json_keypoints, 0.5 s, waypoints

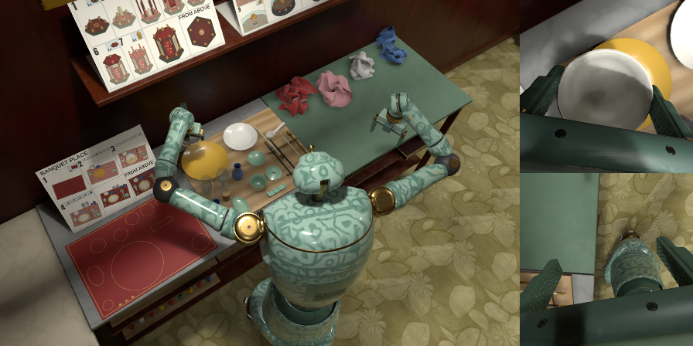R 418 -407 229, 1 0 -100, -78 -62 -1, 110. L 634 372 167, 32 -11 -94, -33 -94 0, 93. Base. Camera -497 394 1627, 51 -15 -84, -23 -97 3
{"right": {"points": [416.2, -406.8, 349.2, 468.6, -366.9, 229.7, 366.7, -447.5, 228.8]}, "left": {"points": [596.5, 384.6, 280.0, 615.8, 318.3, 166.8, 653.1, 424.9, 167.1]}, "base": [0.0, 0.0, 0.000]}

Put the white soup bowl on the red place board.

{"right": {"points": [414.6, -408.9, 349.3, 467.7, -367.3, 230.7, 365.6, -447.7, 228.0]}, "left": {"points": [596.0, 382.8, 280.0, 618.2, 322.9, 166.7, 650.6, 417.5, 167.3]}, "base": [-4.6, 19.4, 0.041]}
